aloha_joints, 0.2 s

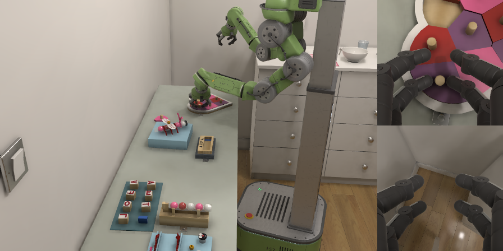R joints 34 -10 68 67 20 -105 140, 507 -559 213, 37 -53 -77, -82 -57 0, 35, tips 18 -26 146, 18 26 146, -18 26 147, -18 -26 147. L joints -8 -40 72 64 60 -89 56, 467 7 43, 28 -58 -77, -91 -42 -1, 21, tips 18 19 146, 18 -19 146, -18 -17 146, -18 16 146. Torso joints 662. Base. Camera -196 1839 899, 33 -83 -45, -93 -36 -1
[-0.140, -0.696, 1.259, 1.123, 1.045, -1.551, 0.979, 0.17, 0.018, 0.019, 0.146, 0.018, -0.019, 0.146, -0.018, -0.017, 0.146, -0.018, 0.016, 0.146, 0.601, -0.174, 1.180, 1.169, 0.346, -1.824, 2.442, 0.28, 0.018, -0.026, 0.146, 0.018, 0.026, 0.146, -0.018, 0.026, 0.147, -0.018, -0.026, 0.147, 0.662, 0.000, 0.000, 0.000]

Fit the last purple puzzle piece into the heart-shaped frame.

[-0.140, -0.695, 1.257, 1.121, 1.045, -1.549, 0.977, 0.18, 0.018, 0.020, 0.146, 0.018, -0.020, 0.146, -0.018, -0.021, 0.147, -0.018, 0.022, 0.147, 0.601, -0.174, 1.180, 1.169, 0.346, -1.824, 2.442, 0.28, 0.018, -0.026, 0.146, 0.018, 0.026, 0.146, -0.018, 0.026, 0.147, -0.018, -0.026, 0.147, 0.662, 0.000, 0.000, 0.000]
